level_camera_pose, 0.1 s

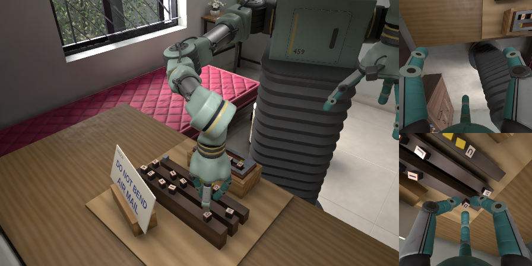R 26 526 471, -1 100 1, 77 1 -64, 26, tips 0 -19 147, 17 9 146, -22 12 147. L 368 315 526, 0 100 0, -95 0 30, 142, tips 0 82 147, 71 -41 147, -71 -41 147. Base. Camera 659, 0 58 82, 100 0 0
R506631368499600501577501436026t500500500i500500500m500500500 L592579382500600500405500530142t500500500i500500500m500500500 B500500500

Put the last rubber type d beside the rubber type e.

R504633364500600500566500425026m501500500
